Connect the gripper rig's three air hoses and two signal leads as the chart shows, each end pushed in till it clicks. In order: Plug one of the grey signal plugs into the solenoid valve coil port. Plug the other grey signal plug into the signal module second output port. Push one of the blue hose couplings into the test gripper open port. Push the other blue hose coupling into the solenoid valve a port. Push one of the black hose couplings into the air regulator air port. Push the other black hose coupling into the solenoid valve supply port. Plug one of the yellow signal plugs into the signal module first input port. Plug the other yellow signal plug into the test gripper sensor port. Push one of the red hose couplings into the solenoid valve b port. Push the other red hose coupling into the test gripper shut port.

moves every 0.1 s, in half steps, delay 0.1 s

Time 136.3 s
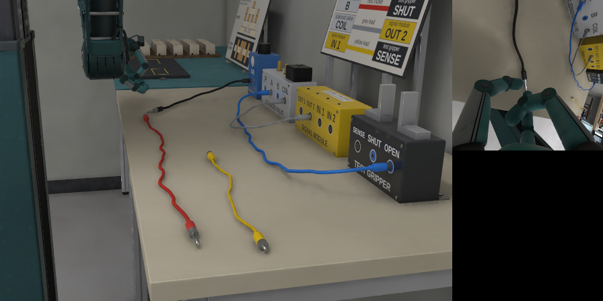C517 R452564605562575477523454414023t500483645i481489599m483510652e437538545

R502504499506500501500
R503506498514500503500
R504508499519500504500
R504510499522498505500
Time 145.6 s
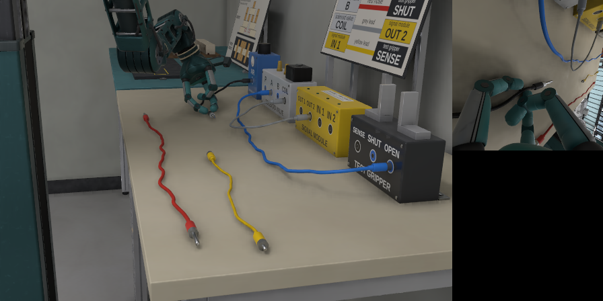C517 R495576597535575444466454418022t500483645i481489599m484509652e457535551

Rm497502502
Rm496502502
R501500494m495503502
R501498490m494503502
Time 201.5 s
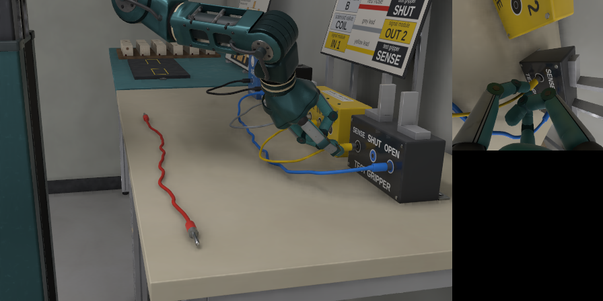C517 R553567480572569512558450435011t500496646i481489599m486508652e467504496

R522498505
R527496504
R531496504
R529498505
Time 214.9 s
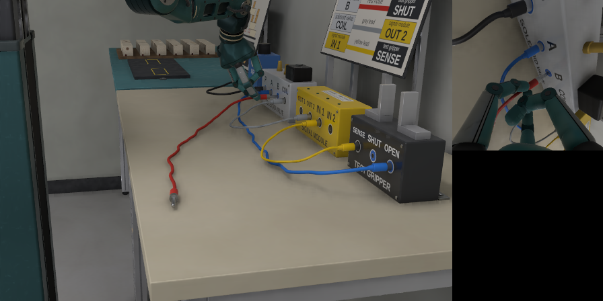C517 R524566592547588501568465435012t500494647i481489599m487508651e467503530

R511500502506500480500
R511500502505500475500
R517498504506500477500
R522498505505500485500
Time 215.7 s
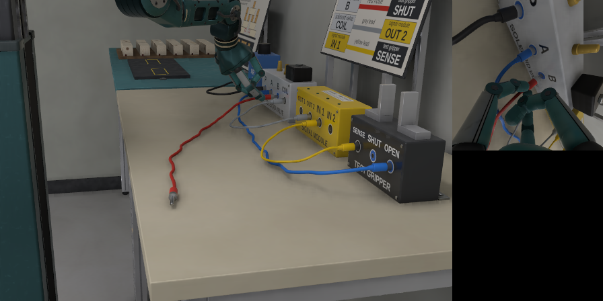C517 R527566593561579505561457434013t500494647i481489599m486508652e463504527

R539498508
R542498509
R546498508
hold
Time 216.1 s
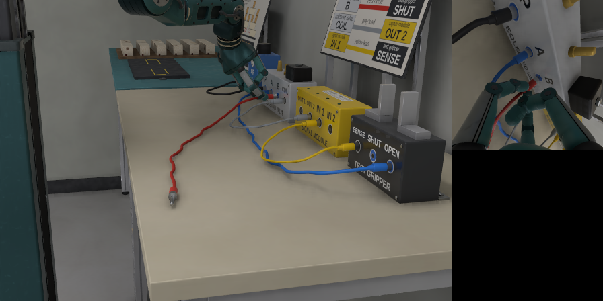C517 R530566593561579505561457434014t500493647i481489599m485509651e465503528

hold
R516498502
R504498499
R496500498
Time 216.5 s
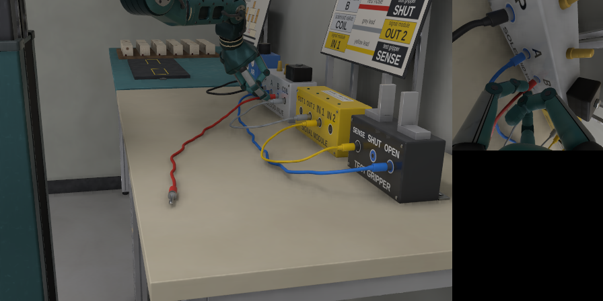C517 R530566593561579505561457433014t500493647i481489599m485509651e465503529

R493500497
R493500497499500498500
hold
hold
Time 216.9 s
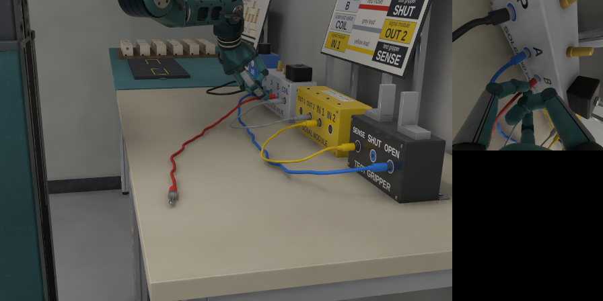C517 R530566593562578505560456433013t500495646i481489599m486508652e464504527

Rt500501498m500500499
Rt500492501m496502500
Rm494503501
Rt500492501m494504501
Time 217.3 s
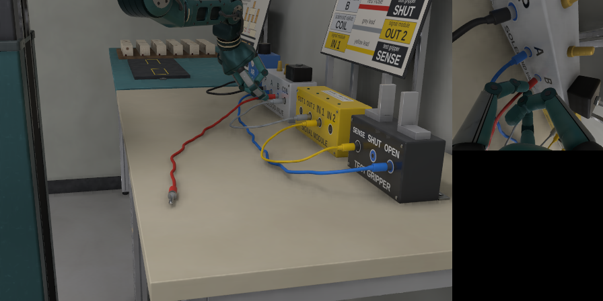C517 R529566593562578505560456434016t500491646i481489599m484509652e464504527

Rt500492501m499501501
Rt500492500m502499500
Rt500496499
Rt500500499
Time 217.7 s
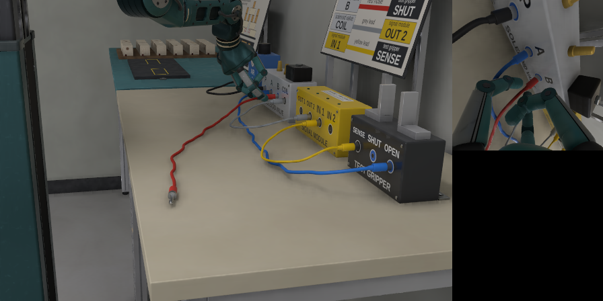C517 R529566593562578505560456434025t500481647i481489599m482511653e463504527

Rt500502498
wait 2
R492480498
R481460496
R469448485499508503500
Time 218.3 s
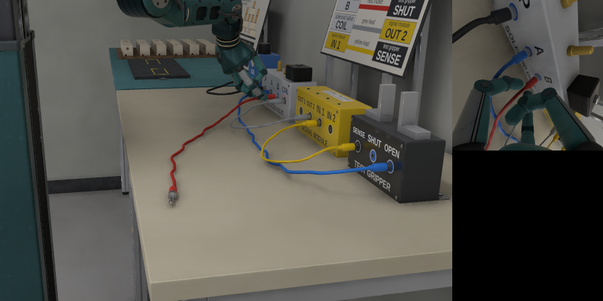C517 R528564593562578505560456433023t500483645i481489599m483510652e463504527

R463448469502518506500
R472462442504526509500
R485482414503534512500
R491494398502536513500
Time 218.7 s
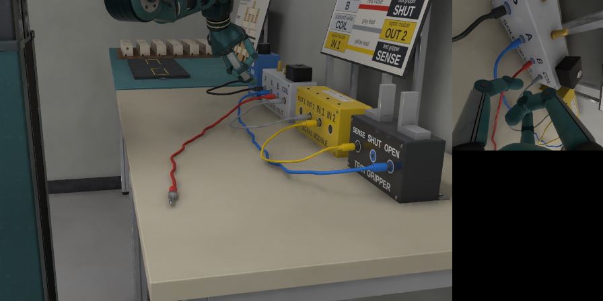C517 R522554586559581499554460426023t500483645i481489599m483510652e458506521

R492498393500534512500
R492498393501532509500
R492498393501530509500
R491500394499530510500
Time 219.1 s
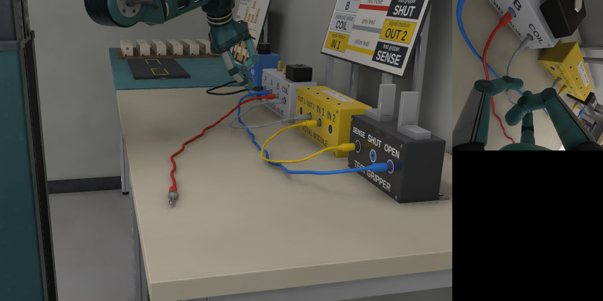C517 R519553563549586487537465414023t500483645i481489599m483510652e450507510

R491502394498530508500
R491502394498530508500
R491502394498530508500
R491502394498532508500
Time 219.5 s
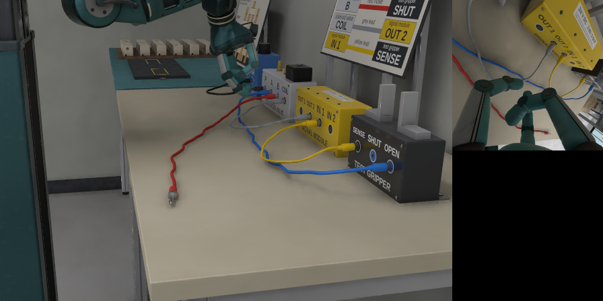C517 R517553539539589478520468407023t500483645i481489599m483510652e441507504

R488502393497532509500
R486502394495532508500
R483504394496532505500
R481506393496532505500
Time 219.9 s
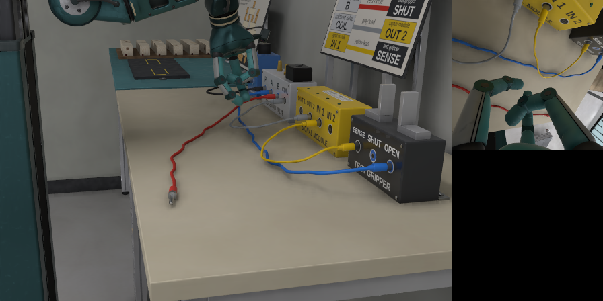C517 R514554516527591469500468405023t500483645i481489599m483510652e434506506

R476508394496532505500
R473512396494534502500
R468518399493534500500
R459524405491534497500
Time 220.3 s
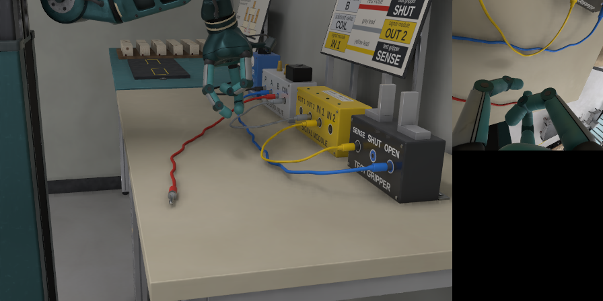C517 R508555493516591463478467408023t500483645i481489599m483510652e431505512

R453528409488534493500
R444534417482534490500
R438540423478534488500
R435540437475534488500
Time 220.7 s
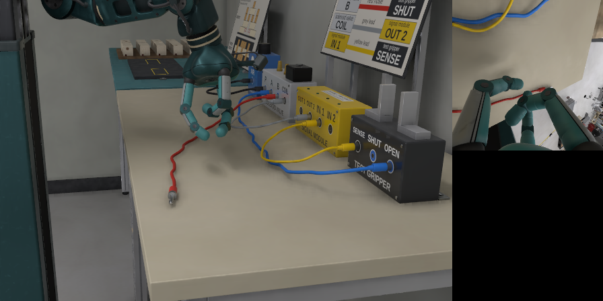C517 R498561473509588453454462420023t500483645i481489599m483510652e428504520

R438536449474530486500
R454526466476522489500
R468516480481514493500
R483510489491508497500
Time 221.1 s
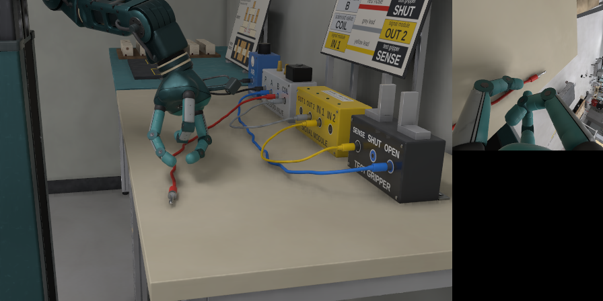C517 R485568462505578438434456439023t500483645i481489599m483510652e424501531

R492506495496504498500
hold
hold
hold
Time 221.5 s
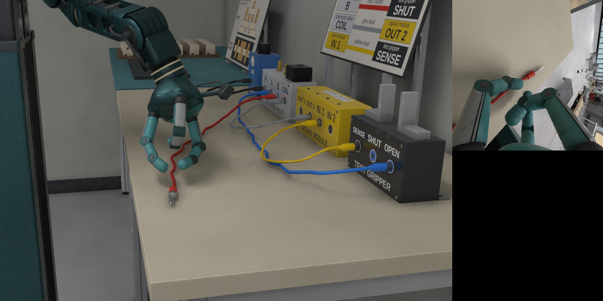C517 R483569461504575434431454444023t500483645i481489599m483510652e423500533

R501504490498502501500
R500508481
R500510474500504500500
R501512473500504500500
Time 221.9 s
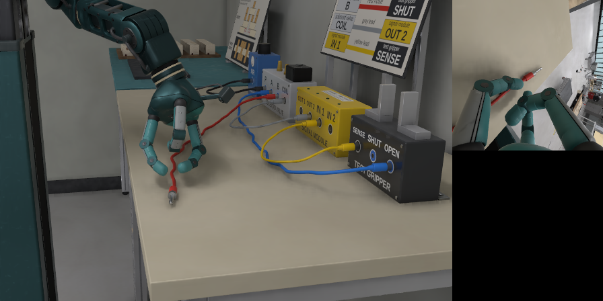C517 R483571458503575434431454445023t500483645i481489599m483510652e425500532

R502518477
R501522483
R499520491
R499514496
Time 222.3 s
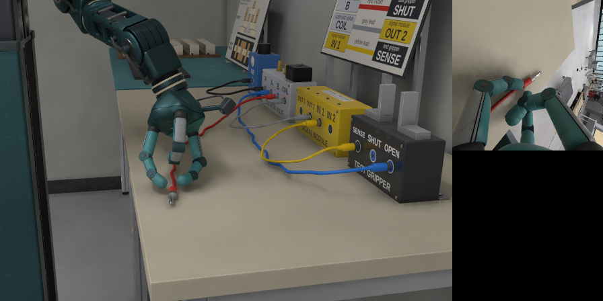C517 R483575453502575433430453446023t500483645i481489599m483510652e430502531

R499510498
R500508500
hold
hold
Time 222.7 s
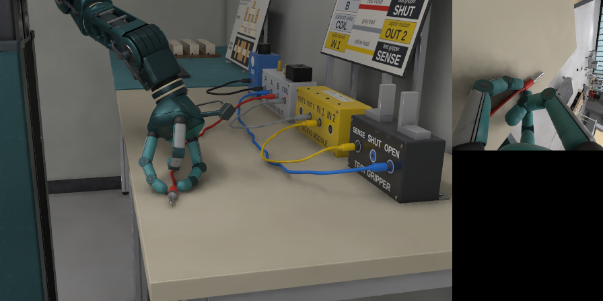C517 R483576453502574433430453446022t500483645i481489599m483510652e431502530

R501500502m499501501
R501498504m498501502
R501500504m498501502
R499504503m498501502
hold
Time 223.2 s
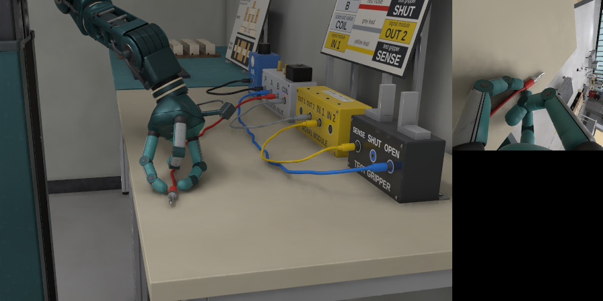C517 R483576453502574433430453446023t500483645i481489599m483510653e430502530

Rm498501501
Rm497502500
hold
R501504502t500507502m498501500
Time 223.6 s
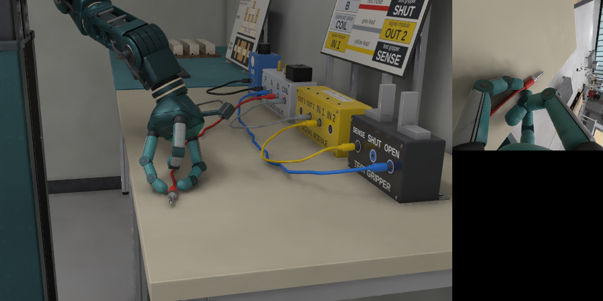C517 R483576453502574433430453446022t500483645i481489599m483510653e430502530

Rm505497501
Rt500508501m509495496
Rt500511498m509495496
Rt500513495
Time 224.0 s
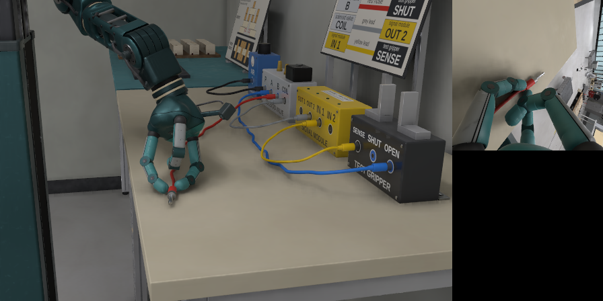C517 R483576454502574433430453446016t500489647i481489599m486508652e430502530

Rt500512494m506497497
Rm507496497
hold
hold
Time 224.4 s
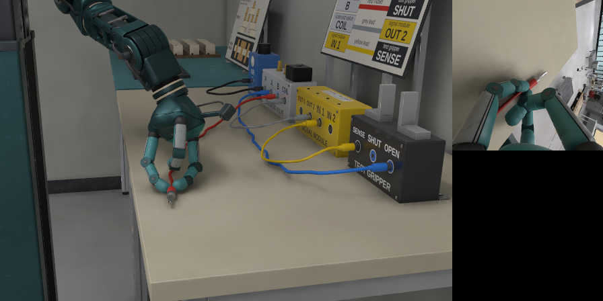C517 R483577454502575433430454446012t500494647i481489599m487507651e430502530

hold
R502494499m508497497
R502486499
R500476500
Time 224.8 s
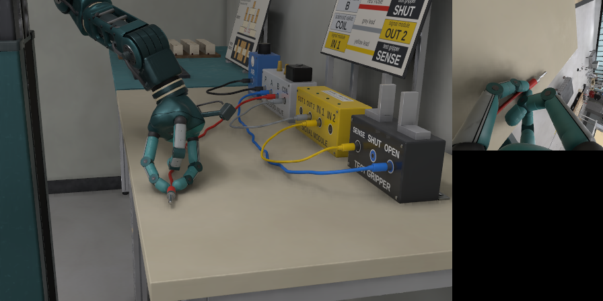C517 R483576453502575433430454446012t500494647i481489599m487507651e430502530

R500470500500498500500
R506464501498488501500
R514460503498476501500
R527456504498464501500
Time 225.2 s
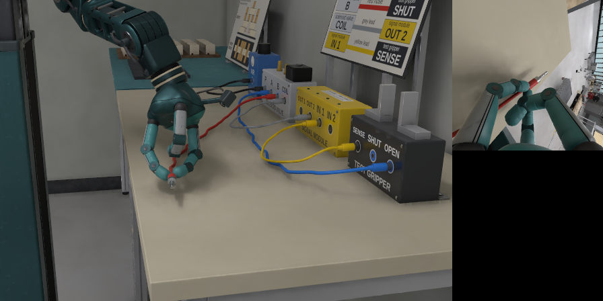C517 R484570454504574433432453444012t500494647i481489599m487508652e429502532

R540454503500456500500
R547460503500452500500
R552468502500452500500
R554478503501452502500
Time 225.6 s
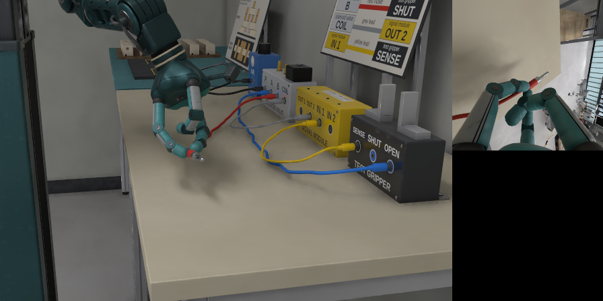C517 R492560455524574437453453426012t500494647i481489599m487508652e432502532

R554488503501452502500
R553496504502452499500
R555498504502452499500
R554500503500452500500
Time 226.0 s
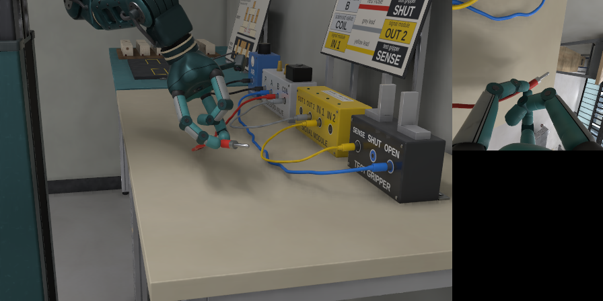C517 R504557456545574450482453414012t500494647i481489599m487508652e438505524

R554504503501452502500
R553504504501452502500
R553506504501452502500
R550508503501452502500
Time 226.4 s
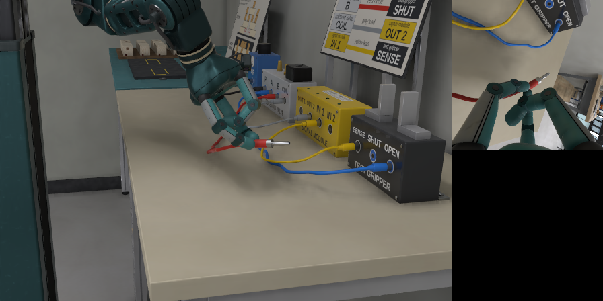C517 R516558458559575469514453413012t500494647i481489599m486508652e445507513

R549510502499452503500
R546514501501452504500
R542516502500452507500
R534516501500454512500
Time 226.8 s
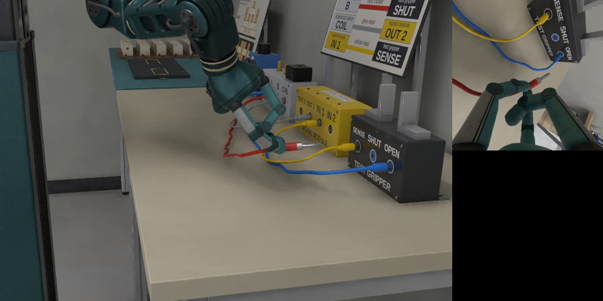C517 R527560459565576492545454424012t500494647i481489599m486508652e455507500

R525516502502460513500
R518522502501476509500
R514528503499490503500
R508522502
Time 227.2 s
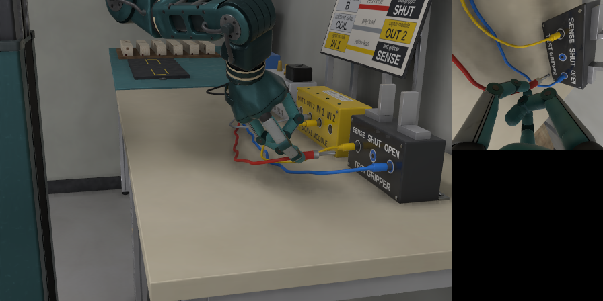C517 R533565460559580510568458439012t500494647i481489599m486508652e466504490

R503512501
hold
hold
hold
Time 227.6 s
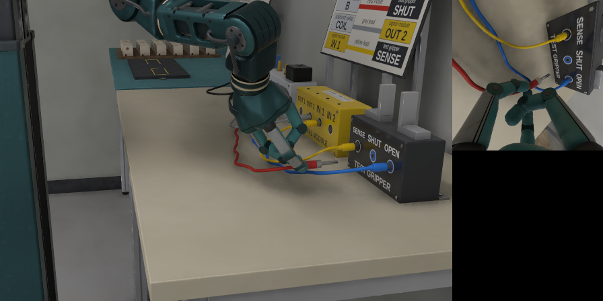C517 R534568460559580511568458440012t500494647i481489599m486508652e467503490

hold
hold
R514498503499498503500
R529496508501496504500
R537492509501494504500
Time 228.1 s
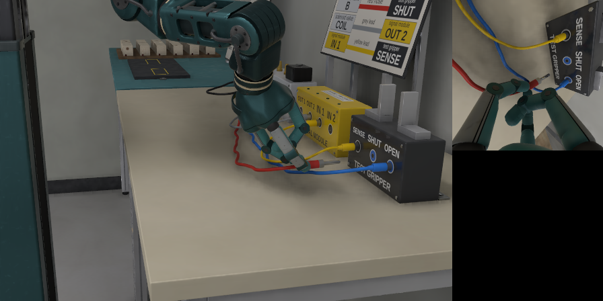C517 R536568461558581511569459441012t500494647i481489599m486508652e468503489

R540492510502494506500
R544492509500494507500
R544492509499494506500
R534494509
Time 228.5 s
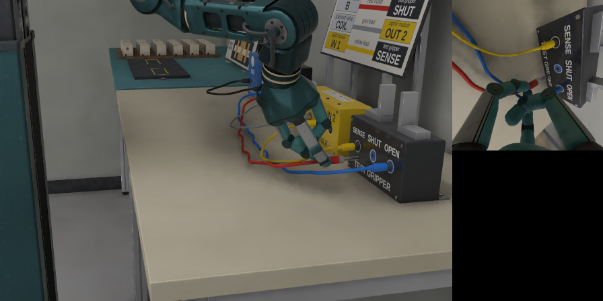C517 R545566463553584513573462444012t500495647i481489599m486508652e476500486

R523498506
R517500504
R513498501
R509500503
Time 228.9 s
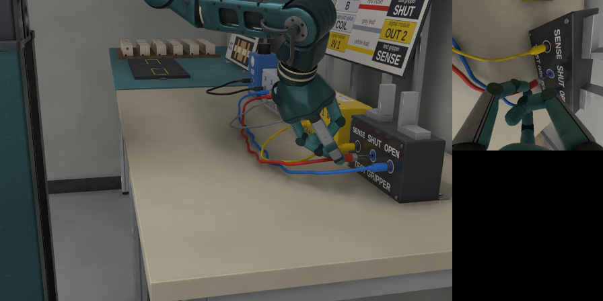C517 R550566464553584514574462444012t500495647i481489599m486508652e481498484

R508500502
R507500500
R506498501
R503500501
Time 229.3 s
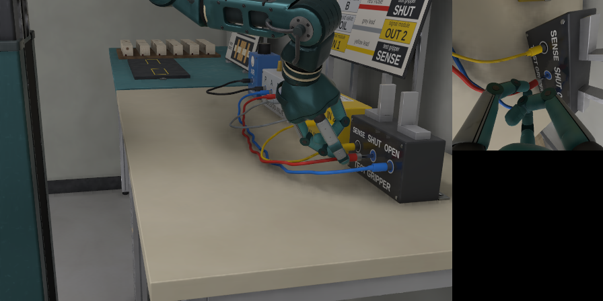C517 R552566464553584514574462444012t500495647i481489599m486508652e482497484

hold
hold
hold
R506500501502500496500
